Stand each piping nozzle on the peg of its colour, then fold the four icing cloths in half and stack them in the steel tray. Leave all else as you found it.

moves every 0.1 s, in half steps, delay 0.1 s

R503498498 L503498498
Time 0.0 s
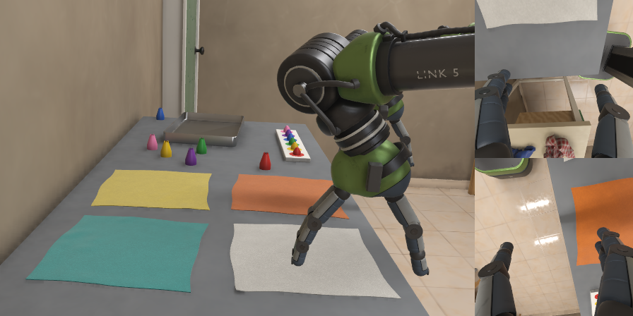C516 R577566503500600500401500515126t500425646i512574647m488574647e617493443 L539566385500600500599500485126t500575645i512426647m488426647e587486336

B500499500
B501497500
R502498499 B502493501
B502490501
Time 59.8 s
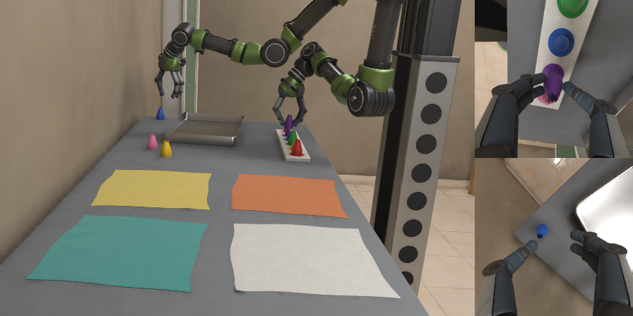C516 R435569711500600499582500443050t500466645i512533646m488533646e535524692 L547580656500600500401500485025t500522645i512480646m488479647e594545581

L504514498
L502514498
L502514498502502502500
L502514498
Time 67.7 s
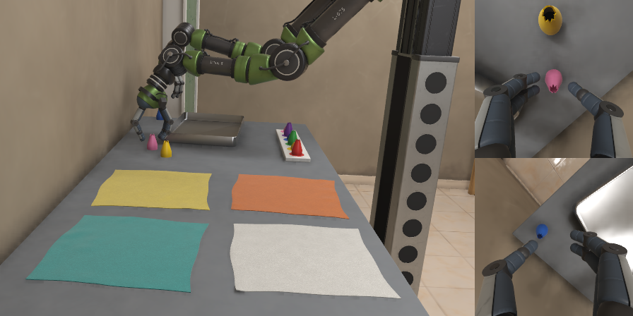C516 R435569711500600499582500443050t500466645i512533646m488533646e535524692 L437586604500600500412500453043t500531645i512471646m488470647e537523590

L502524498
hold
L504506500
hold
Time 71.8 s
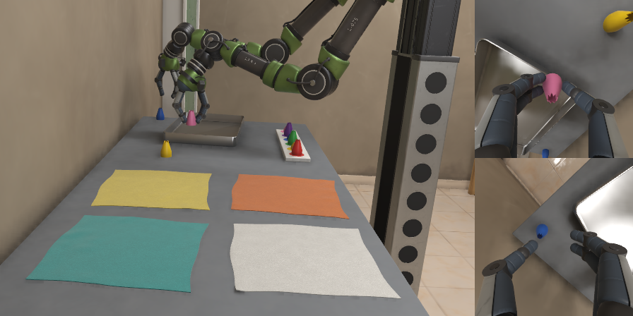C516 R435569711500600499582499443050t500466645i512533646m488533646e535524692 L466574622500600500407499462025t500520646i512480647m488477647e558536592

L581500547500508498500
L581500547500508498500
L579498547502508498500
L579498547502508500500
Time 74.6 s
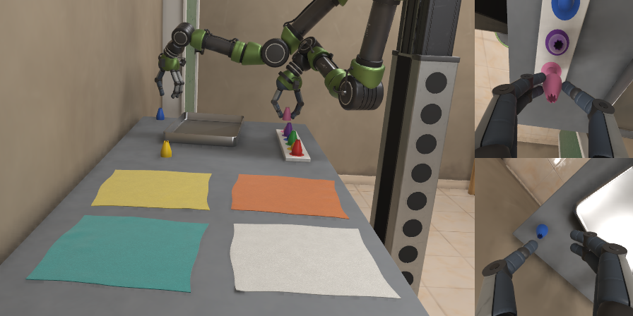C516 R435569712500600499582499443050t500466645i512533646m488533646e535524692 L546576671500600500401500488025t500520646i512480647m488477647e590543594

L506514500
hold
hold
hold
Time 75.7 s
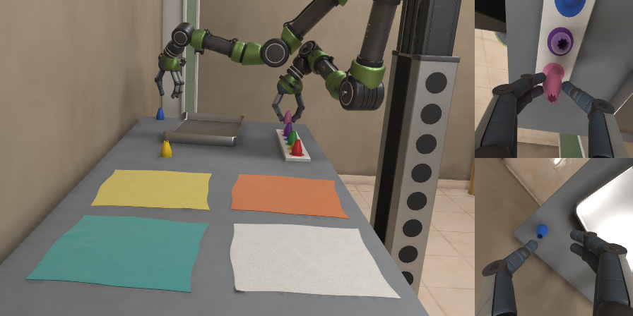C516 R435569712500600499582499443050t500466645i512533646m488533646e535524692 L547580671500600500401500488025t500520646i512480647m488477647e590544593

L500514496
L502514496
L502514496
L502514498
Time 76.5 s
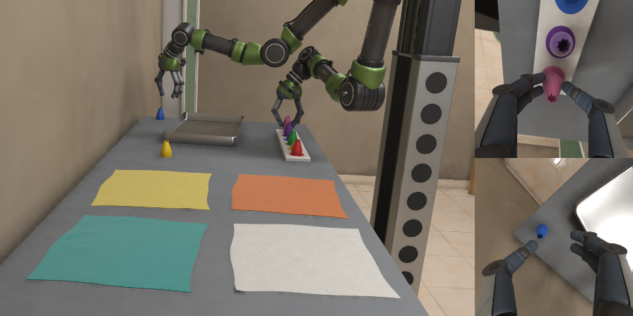C516 R435569712500600499582499443050t500466645i512533646m488533646e535524692 L547584671500600500401500488025t500520646i512480647m488477647e590544592

L502514498
L502512498
hold
hold
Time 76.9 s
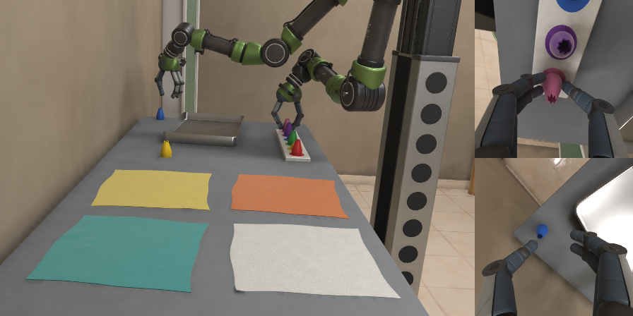C516 R435569711500600499582500443050t500466645i512533646m488533646e535524692 L547587671500600500401500489025t500520646i512479647m488477647e590544592

hold
Lt500497499i500503499m500502500
Lt500499500i500501500m500501500
Lt500501500i500499500m500499500
Lt500502500i500498500m500498500
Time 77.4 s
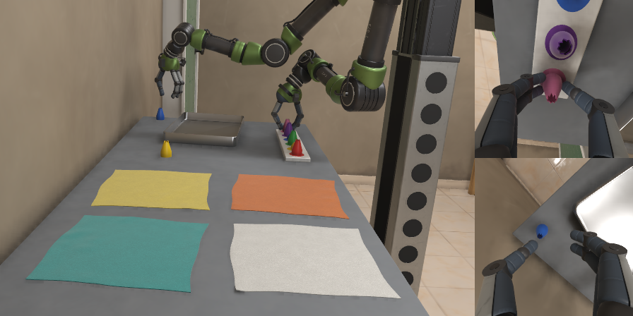C516 R435569711500600499582500443050t500466645i512533646m488533646e535524692 L547587671500600500401500488025t500521646i512479647m488477647e591544592

Lt500503500i500497500m500496500
Lt500504500i500496500m500495500
Lt500509500i500492500m500493500
Lm500496500
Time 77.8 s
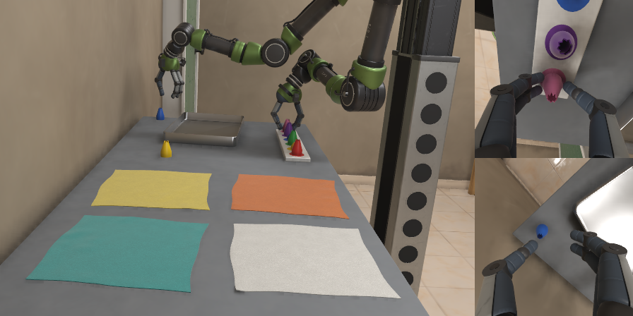C516 R435569712500600499582499443050t500466645i512533646m488533646e535524692 L547587671500600500401500488032t500524646i512476647m488474647e591544592

L502500498
hold
hold
hold
L502498498
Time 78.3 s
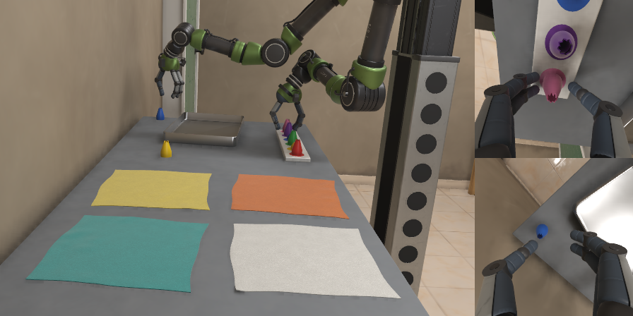C516 R435569712500600499582499443050t500466645i512533646m488533646e535524692 L547587671500600500401500488045t500531646i512470647m488470647e591544592

L502488498
L502474498
L502458500
L502448500
L502446498
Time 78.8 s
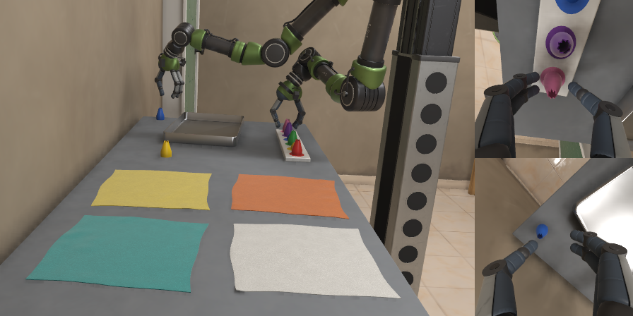C516 R435569711500600499582499443050t500466645i512533646m488533646e535524692 L547584671500600500401500488045t500531646i512470647m488470647e590544592

L502452498
L502466498
hold
hold
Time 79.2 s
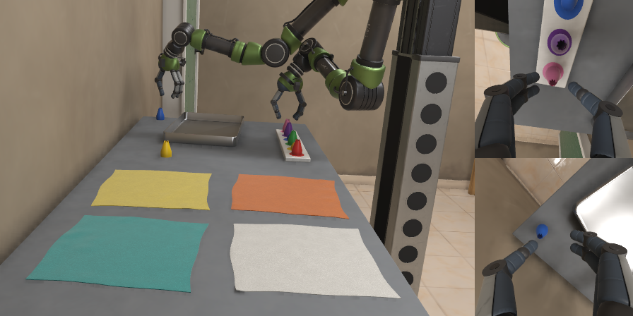C516 R435569712500600499582499443050t500466645i512533646m488533646e535524692 L547576671500600500401500489045t500531646i512470647m488470647e590544594

hold
hold
L498500494
L492500490
L484500482502498500500
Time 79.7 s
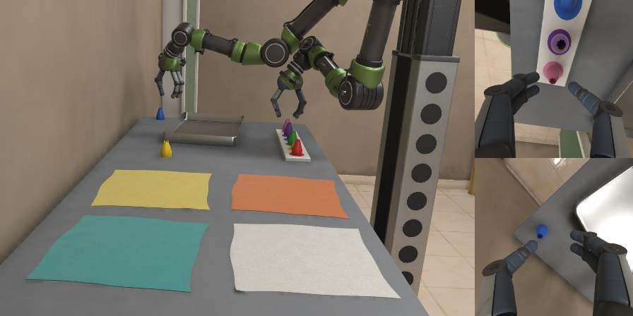C516 R435569712500600499582499443050t500466645i512533646m488533646e535524692 L547575671500600500401500488045t500531646i512470647m488470647e590543594

L476498476502496500500
L464498465500494500500
L457498457500494500500
L447498449500492500500
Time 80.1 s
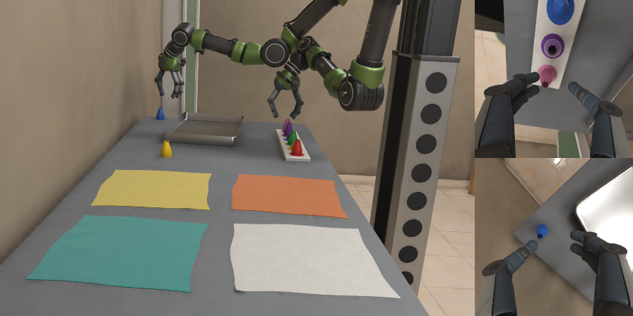C516 R435569711500600499582500443050t500466645i512533646m488533646e535524692 L543575668500600500401500487045t500531646i512470647m488470647e590544592

L439498443500492500500
L431498437500490502500
L427498431500490502500
L423498427500490502500
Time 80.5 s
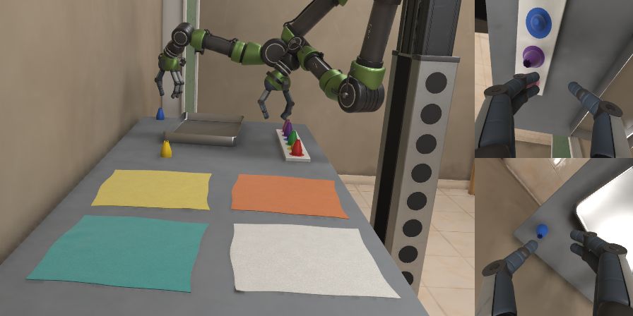C516 R435569711500600499582500443050t500466645i512533646m488533646e535524692 L533575659501600500402501482045t500531646i512470647m488470647e589544589

L421498425500488502500
L419498425500488502500
L419498425500488502500
L417498425500488500500
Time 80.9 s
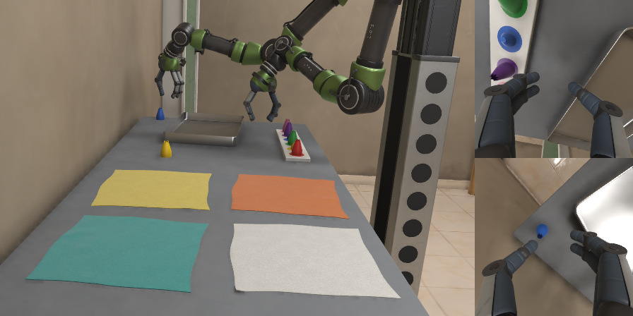C516 R435569711500600499582500443050t500466645i512533646m488533646e535524692 L521575648500600501403500476045t500531646i512470647m488470647e588545586

L417498425500488500500
L417498423500488500500
L419496423500488502500
L419496423498488502500
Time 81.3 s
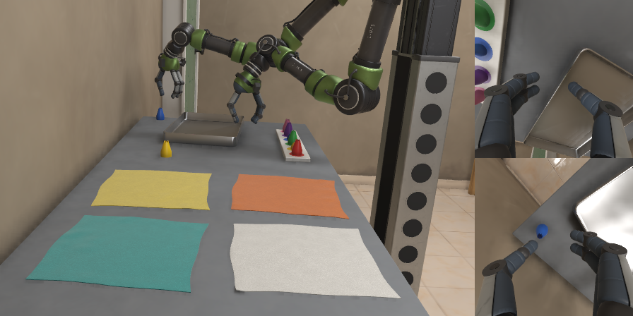C516 R435569711500600499582500443050t500466645i512533646m488533646e535524692 L507575636501600501405501470045t500531646i512470647m488470647e585544585

L419498425498488502500
L417498425498488502500
L417498425500488502500
L417498423500488502500
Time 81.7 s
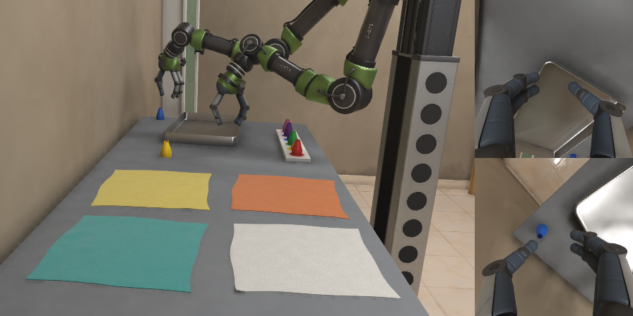C516 R435569711500600499582500443050t500466645i512533646m488533646e535524692 L493575624500600500407500464045t500531646i512470647m488470647e580544585

L417496425500490502500
L419496425500490500500
L419496425500488500500
L419498423500488500500
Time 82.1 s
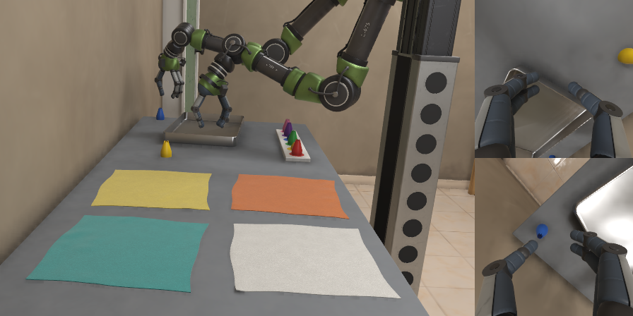C516 R435569711500600499582500443050t500466645i512533646m488533646e535524692 L480575612500600501409500458045t500531646i512470647m488470647e572542585

L419498423500488502500
L419498425500490502500
L421496429500490502500
L425500433
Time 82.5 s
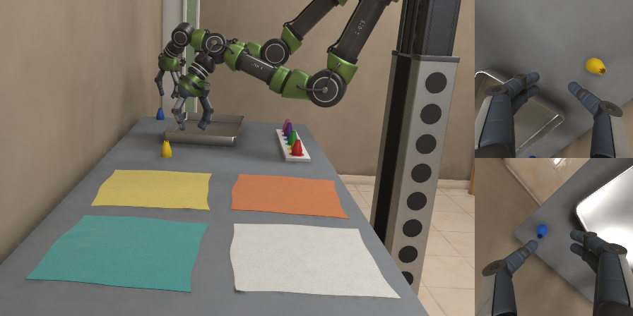C516 R435569711500600499582500443050t500466645i512533646m488533646e535524692 L466575600500600501412501452045t500531646i512470647m488470647e563539584

L431504437
L445518445
L457532457
L472540472
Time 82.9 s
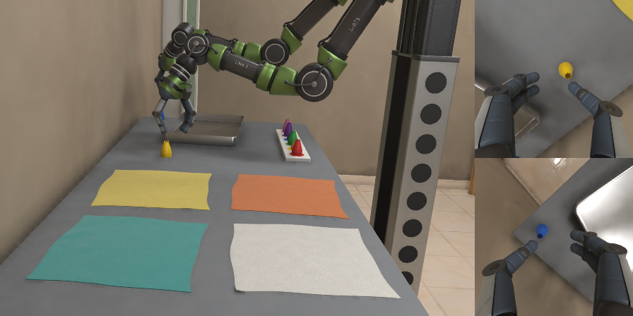C516 R435569711500600499582500443050t500466645i512533646m488533646e535524692 L455576590500600501414501450045t500531646i512470647m488470647e554535582

L486542484
L494534492
L500526496
L502518498
